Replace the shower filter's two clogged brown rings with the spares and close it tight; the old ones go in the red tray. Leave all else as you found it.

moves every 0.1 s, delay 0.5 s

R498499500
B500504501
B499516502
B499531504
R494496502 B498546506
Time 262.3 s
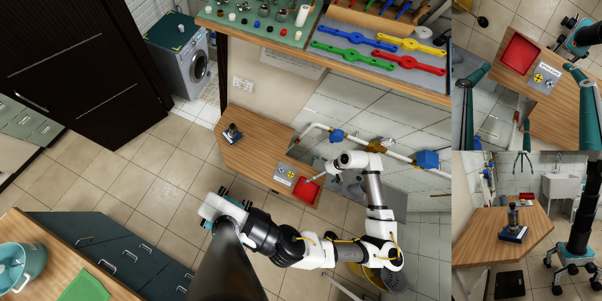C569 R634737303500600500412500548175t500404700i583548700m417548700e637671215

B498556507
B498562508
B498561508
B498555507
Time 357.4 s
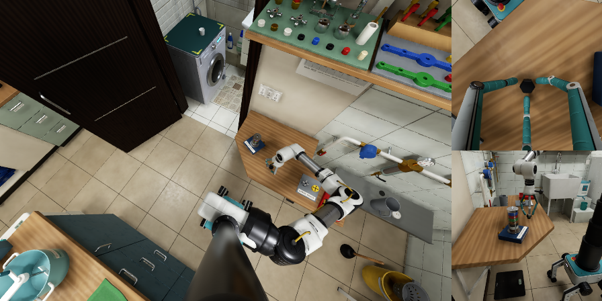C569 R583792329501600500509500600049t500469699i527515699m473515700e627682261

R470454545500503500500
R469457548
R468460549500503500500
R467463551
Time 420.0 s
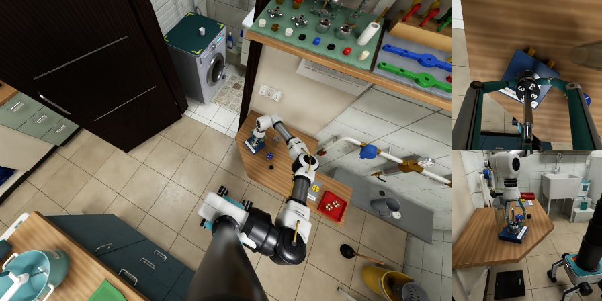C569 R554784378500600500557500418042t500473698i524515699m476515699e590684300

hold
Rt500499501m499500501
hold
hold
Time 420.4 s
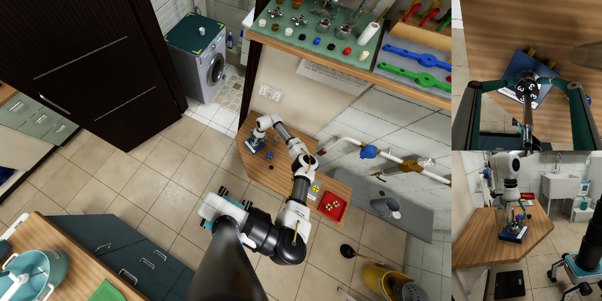C569 R554784378500600500557500418051t500469698i528517699m473517699e590684300

R498488499
R498475499
R499456499
R499443499
R499433499
R501430498
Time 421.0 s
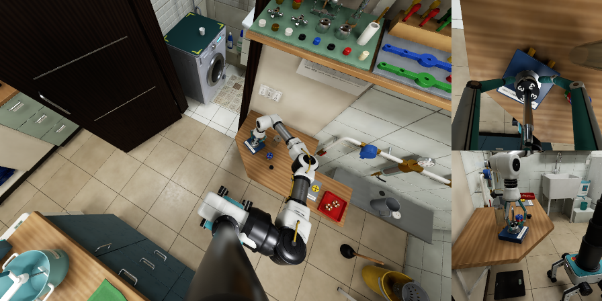C569 R554784378500600500557500418059t500464700i531518699m469518700e590684300

R508433491
R518440483
R533454471
R543468462
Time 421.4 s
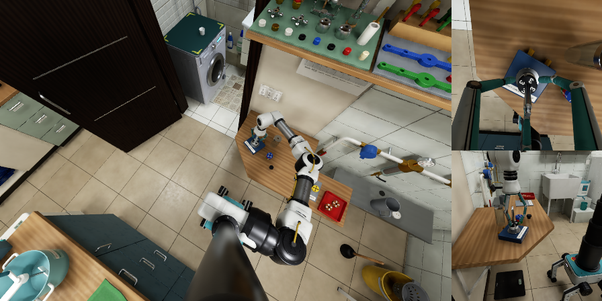C569 R554774377500600500557500418059t500464700i531518699m469518700e594679300

R551482456
R553492453e547492452
R554500453
R554505453
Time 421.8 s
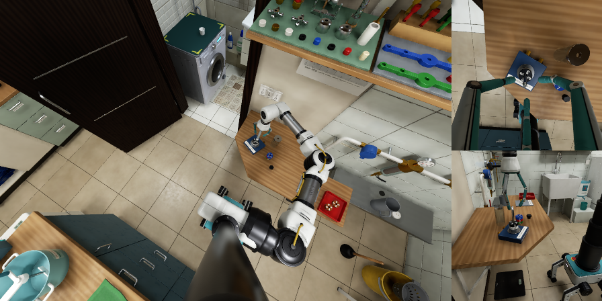C569 R556753376500600501557500418059t500464700i531518699m469518700e601668298

R554509453
R554512453
R553515453
R553517453
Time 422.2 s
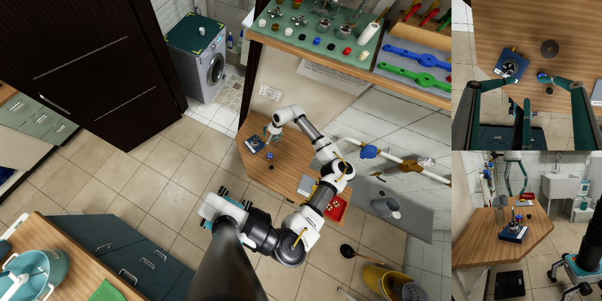C569 R571745363500600501557501418059t500464700i531518699m469518700e615664286

R553519453
R553519454
R552521455
R552522455
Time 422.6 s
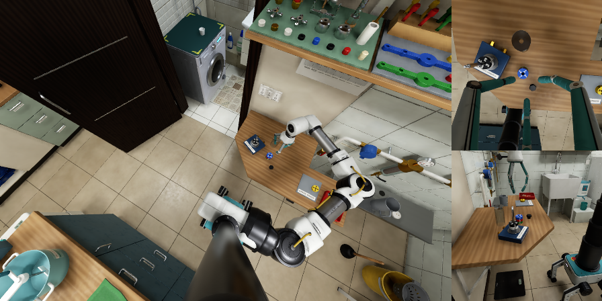C569 R588747349500600501557501418059t500464700i531518699m469518700e627663269

R552523455e510501450
R552524455
R551524455
R550526455
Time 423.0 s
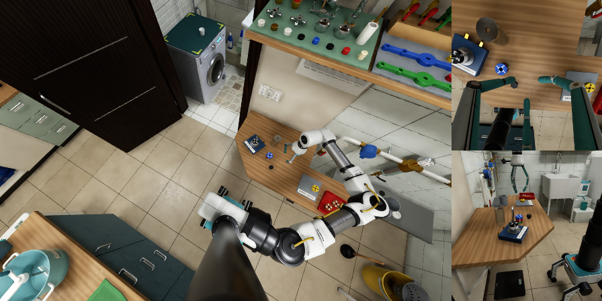C569 R605753335500600500557500418059t500464700i531518699m469518700e634665252

R550527455
R550528456
R550529457
R550530457
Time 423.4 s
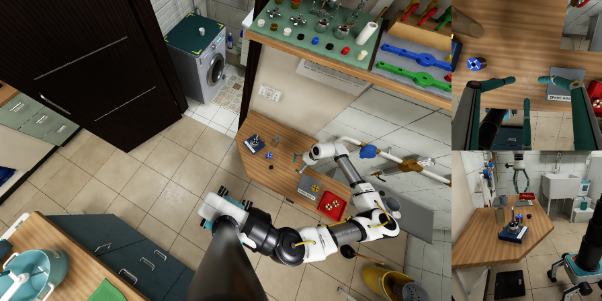C569 R621761321500600500557500418059t500464700i531518699m469518700e638666236

R548532458
R545533461
R536531468
R526526477
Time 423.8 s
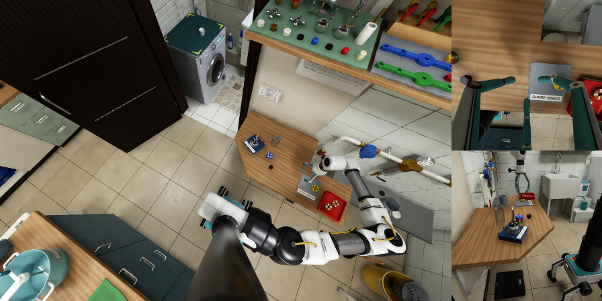C569 R637770307499600500557500418059t500464700i531518699m469518700e638667223

R514517486
hold
R501502498
hold
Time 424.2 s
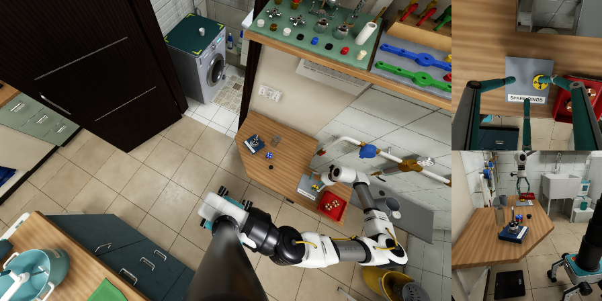C569 R653780295499600500557500418059t500464700i531518699m469518700e638669215

hold
hold
hold
hold
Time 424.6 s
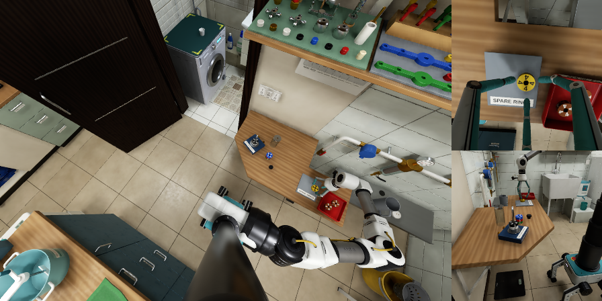C569 R660788289500600500557500418059t500464700i531518699m469518700e637671214

R498498500
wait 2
R497505501
R496512502
R496517502e500506511
R497518501t500503500i498499501m503498500e499507509
R497513501t500505500i493496501m505497500
R498508499t500505500i496497500
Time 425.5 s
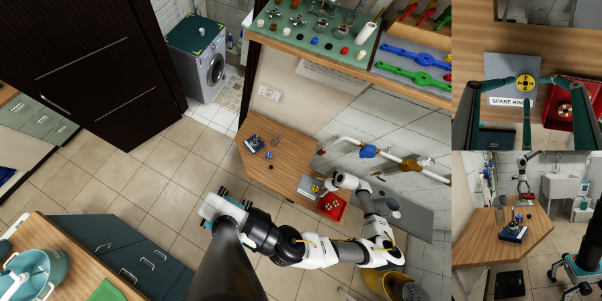C569 R660788289500600500557500418059t500464700i531518699m469518700e637671214

R499504499t500505500i495497500m505497500
Rt500501500m502499500
Rt500514496i481489494m518490494
Rt500529490i463478484m536479484
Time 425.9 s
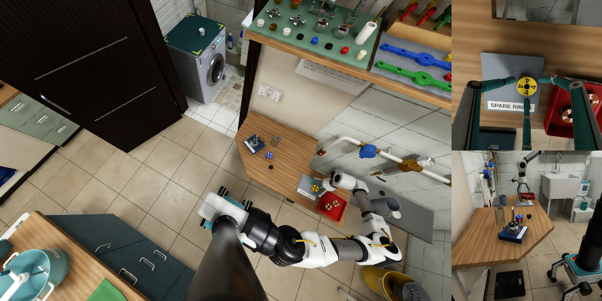C569 R659793289500600500557500418056t500466700i530518700m471517700e637672216

R498498500t500538485i454473476m545474477
Rt500536487i457474478m543474479
R497493500t500534488m541473480
R497483501i457472478m541472479
